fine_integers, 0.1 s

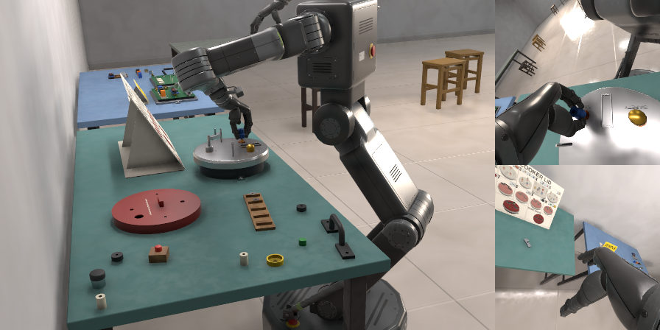R 393 -346 358, 0 0 -100, 94 34 0, 96, tips 15 -12 123, 21 106 124, 4 106 125, -13 107 122, -28 104 102. L 281 122 93, 0 0 -100, 27 96 0, 16, tips 15 -31 124, 24 -62 125, 6 -62 125, -10 -43 56, -22 -42 51. Base. Camera -567 1634 609, 45 -82 -34, -88 -46 -5
39330,-34621,35821,18018,25728,13,9600,1499,-1210,12305,2110,10571,12422,395,10639,12530,-1254,10678,12160,-2816,10442,10219,28060,12157,9330,-4210,-31111,-54,1627,1518,-3080,12394,2401,-6191,12518,579,-6224,12486,-997,-4294,5592,-2189,-4200,5070,0,0,0

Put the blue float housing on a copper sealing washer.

39328,-34620,35830,18021,25731,20,9600,1492,-1200,12307,2113,10562,12425,393,10631,12533,-1256,10666,12164,-2816,10434,10224,27970,12377,9171,-4217,-31109,-52,132,1628,-4142,12106,2279,-5630,12352,585,-5769,12315,-1008,-4315,5576,-2133,-4159,5128,9,-9,-3
